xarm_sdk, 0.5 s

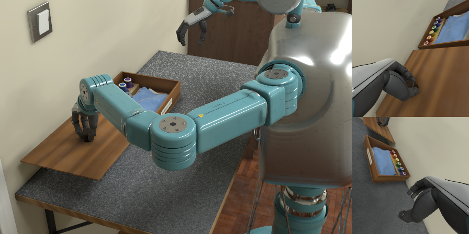R 515 -332 161, 10 0 -99, 82 57 8, 50, tips 15 14 124, 22 79 125, 4 79 126. L 593 308 115, 0 0 -100, -88 48 0, 13, tips 16 -32 124, 22 -59 125, 4 -60 125. Base. Camera -25 1221 845, 31 -79 -53, -93 -37 1
right.set_servo_cartesian([514.8, -331.7, 160.6, 175.2, 3.1, 124.6])
right.set_gripper_position(439)
right.move_thumb(15.1, 14.5, 124.3)
right.move_index(21.6, 79.2, 125.4)
right.move_middle(4.1, 78.9, 125.6)
left.set_servo_cartesian([592.5, 307.8, 115.1, -179.9, 0.0, -118.8])
left.set_gripper_position(117)
left.move_thumb(15.6, -31.5, 123.7)
left.move_index(21.6, -59.3, 125.1)
left.move_middle(3.6, -60.1, 125.1)
base.move(0.0, 0.0, 0.0)

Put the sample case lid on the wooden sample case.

right.set_servo_cartesian([514.6, -331.9, 160.7, 175.2, 3.1, 124.6])
right.set_gripper_position(440)
right.move_thumb(15.2, 14.2, 124.3)
right.move_index(21.6, 79.3, 125.4)
right.move_middle(4.1, 79.0, 125.6)
left.set_servo_cartesian([592.5, 308.1, 130.4, -179.9, 0.0, -118.8])
left.set_gripper_position(0)
left.move_thumb(17.5, -52.9, 115.9)
left.move_index(20.3, -44.5, 119.3)
left.move_middle(4.2, -52.4, 121.4)
base.move(0.0, -0.2, 0.0)
